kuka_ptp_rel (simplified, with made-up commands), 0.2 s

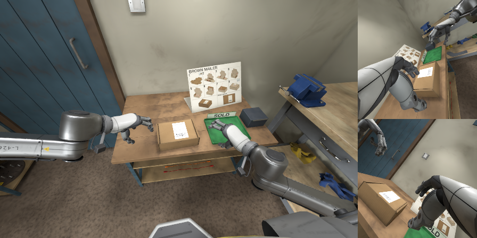R joints -12 61 -31 136 -33 -30 77, 469 -243 175, 60 23 -77, 72 28 64, 74, tips 11 6 134, 25 96 135, 7 96 135, -11 44 72. L joints 76 72 -102 136 12 -23 70, 498 86 215, 14 -22 -97, -50 83 -26, 74, tips 11 -6 133, 26 -96 135, 7 -96 135, -11 -44 71. Torso joints 668. Base. Head -9 46. Camera 133 -14 668, 69 -11 -72, -16 -99 0

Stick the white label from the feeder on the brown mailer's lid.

R: PTP_REL {A1 -0.12, A2 0.17, A3 0.11, A4 0.22, A5 0.09, A6 -0.08, A7 0.01}
R: GRIP(74.4)
L: GRIP(73.9)
